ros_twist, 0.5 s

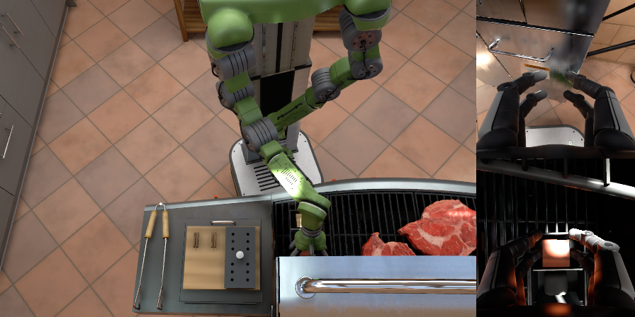R 642 -111 954, 42 -12 -90, -27 -96 0, 41, tips 19 -28 146, 18 28 146, -18 30 147, -18 -29 147. L 254 -43 669, 86 -5 -50, -6 -100 0, 28, tips 18 22 147, 18 -22 147, -18 -22 147, -18 22 147. Base. Camera 868 -336 2318, -42 7 -90, 25 97 -4

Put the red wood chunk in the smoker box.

right_twist: {linear: {x: 0.001, y: 0.000, z: 0.004}, angular: {x: 0.00, y: 0.00, z: 0.00}}
right_gripper: {position: 0.056}
right_thumb: {thumb_x: 0.000, thumb_y: -0.015, thumb_z: 0.000}
right_index: {index_x: 0.000, index_y: 0.014, index_z: 0.000}
right_middle: {middle_x: 0.000, middle_y: 0.019, middle_z: 0.002}
right_ring: {ring_x: 0.000, ring_y: -0.020, ring_z: 0.002}
left_twist: {linear: {x: 0.000, y: 0.000, z: 0.000}, angular: {x: 0.00, y: 0.00, z: 0.00}}
left_gripper: {position: 0.028}
left_thumb: {thumb_x: 0.000, thumb_y: 0.000, thumb_z: 0.000}
left_index: {index_x: 0.000, index_y: 0.000, index_z: 0.000}
left_middle: {middle_x: 0.000, middle_y: 0.000, middle_z: 0.000}
left_ring: {ring_x: 0.000, ring_y: 0.000, ring_z: 0.000}
cmd_vel: {linear: {x: 0.000, y: 0.000}, angular: {z: 0.000}}
